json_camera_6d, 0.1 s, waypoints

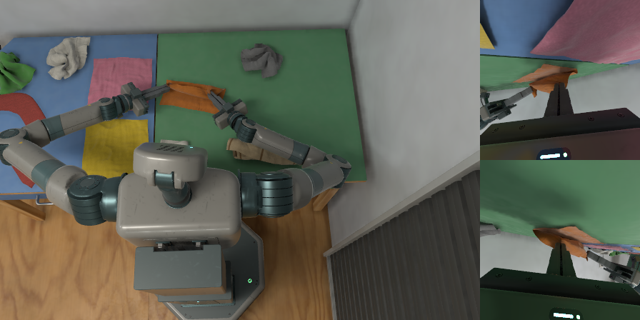R -114 -257 1677, -55 -59 60, -81 55 -20, 2. L -297 -287 1678, 75 -39 53, -59 -76 27, 2. Base. Camera 2357, 1 -34 -94
{"right": {"position": [-0.114, -0.257, 1.677], "rotation": [0.207, 0.596, 0.776, -0.811, 0.548, -0.205], "gripper": 0.002}, "left": {"position": [-0.297, -0.287, 1.678], "rotation": [-0.301, 0.515, 0.803, -0.587, -0.764, 0.269], "gripper": 0.002}, "base": [0.000, 0.000, 0.000]}

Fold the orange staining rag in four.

{"right": {"position": [-0.114, -0.262, 1.672], "rotation": [0.196, 0.597, 0.778, -0.825, 0.529, -0.198], "gripper": 0.001}, "left": {"position": [-0.294, -0.297, 1.672], "rotation": [-0.302, 0.504, 0.809, -0.566, -0.778, 0.273], "gripper": 0.000}, "base": [0.000, 0.000, -0.001]}
